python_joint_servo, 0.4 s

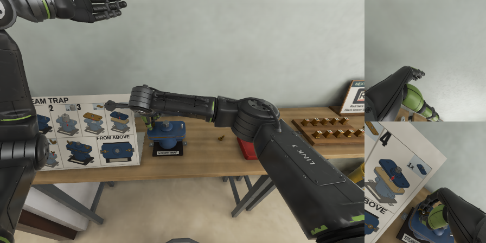R joints 86 -2 -87 76 50 -83 77, 540 117 134, -1 0 -100, 100 4 -1, 9, tips 15 32 124, 24 57 126, 6 57 125, -10 40 61, -21 39 55. L joints 72 29 -13 103 64 -70 108, 543 129 564, 24 -97 11, -96 -22 17, 96, tips 15 12 123, 21 -106 124, 4 -106 125, -13 -107 122, -28 -104 102. Torso joints 405. Base. Head -2 43. Camera 107 -1 559, 73 -3 -69, -4 -100 0
right.servo_j([1.505, -0.042, -1.522, 1.324, 0.875, -1.451, 1.348])
right.gripper.move(0.009)
right.move_thumb(0.015, 0.032, 0.124)
right.move_index(0.024, 0.057, 0.126)
right.move_middle(0.006, 0.057, 0.125)
right.move_ring(-0.010, 0.040, 0.061)
right.move_little(-0.021, 0.039, 0.055)
left.servo_j([1.259, 0.511, -0.231, 1.798, 1.114, -1.221, 1.879])
left.gripper.move(0.096)
left.move_thumb(0.015, 0.012, 0.123)
left.move_index(0.021, -0.106, 0.124)
left.move_middle(0.004, -0.106, 0.125)
left.move_ring(-0.013, -0.107, 0.122)
left.move_little(-0.028, -0.104, 0.102)
torso.move(0.405)
base.move(0.000, 0.000, 0.000)
head.move(-0.035, 0.752)

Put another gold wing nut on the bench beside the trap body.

right.servo_j([1.538, -0.029, -1.483, 1.336, 0.909, -1.460, 1.293])
right.gripper.move(0.000)
right.move_thumb(0.016, 0.042, 0.122)
right.move_index(0.023, 0.052, 0.124)
right.move_middle(0.006, 0.053, 0.123)
right.move_ring(-0.010, 0.041, 0.059)
right.move_little(-0.020, 0.039, 0.053)
head.move(-0.036, 0.751)
